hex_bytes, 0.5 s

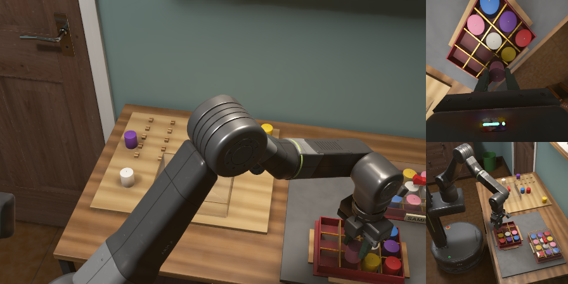R 329 964 692, 0 100 0, 57 0 -82, 34. Base. Camera 1066, 0 68 73, 100 -1 0

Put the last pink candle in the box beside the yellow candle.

7ED7EE82A800800800C6C800800800
